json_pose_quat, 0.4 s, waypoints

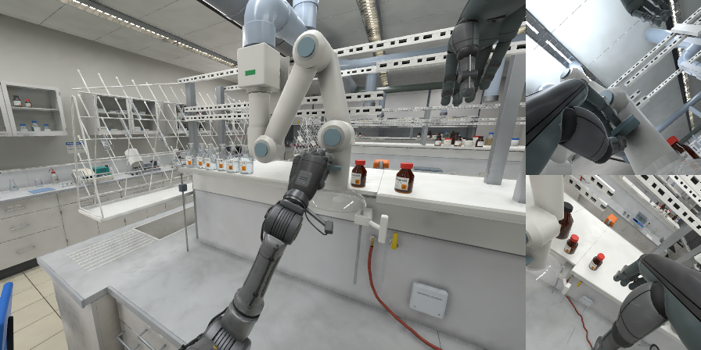R 709 -46 1690, 0 0 -100, 100 0 0, 114, tips 18 -13 147, 25 124 148, 5 125 149, -15 125 145, -33 123 122. L 780 217 1514, 100 0 0, 0 15 -99, 13, tips 21 -38 148, 26 -73 150, 5 -66 148, -15 -67 145, -32 -69 130. Camera 138 50 1623, 84 51 -21, 52 -85 0
{"right": {"position": [0.709, -0.046, 1.690], "rotation": [0.000, -0.707, -0.707, 0.002], "gripper": 0.114, "thumb": [0.018, -0.013, 0.147], "index": [0.025, 0.124, 0.148], "middle": [0.005, 0.125, 0.149], "ring": [-0.015, 0.125, 0.145], "little": [-0.033, 0.123, 0.122]}, "left": {"position": [0.780, 0.217, 1.514], "rotation": [0.536, -0.460, 0.537, -0.461], "gripper": 0.013, "thumb": [0.021, -0.038, 0.148], "index": [0.026, -0.073, 0.150], "middle": [0.005, -0.066, 0.148], "ring": [-0.015, -0.067, 0.145], "little": [-0.032, -0.069, 0.130]}}

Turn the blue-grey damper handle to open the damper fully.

{"right": {"rotation": [0.000, -0.707, -0.707, 0.001]}, "left": {"position": [0.726, 0.223, 1.513], "rotation": [0.536, -0.461, 0.535, -0.463], "gripper": 0.044, "thumb": [0.018, -0.023, 0.148], "index": [0.025, -0.088, 0.149], "middle": [0.005, -0.088, 0.149], "ring": [-0.015, -0.088, 0.145], "little": [-0.032, -0.088, 0.130]}}
